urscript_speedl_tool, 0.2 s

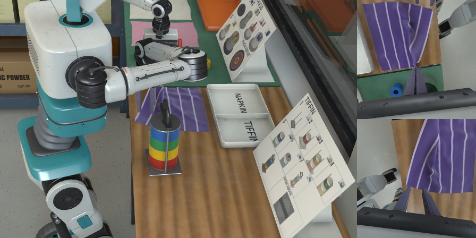R -46 1156 1564, 3 100 -1, 99 -3 -16, 37. L -6 1112 1791, 0 100 0, -100 0 -9, 2. Base. Camera 1222, 4 61 79, 100 -7 0

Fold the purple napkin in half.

speedl(in_tool([0.040, -0.115, 0.139, -0.05, 0.00, 0.40]), a=5) # right
rq_move(181) # right
speedl(in_tool([0.000, 0.000, 0.000, 0.00, 0.00, 0.00]), a=5) # left
rq_move(255) # left
set_base([0.000, 0.000, 0.00])
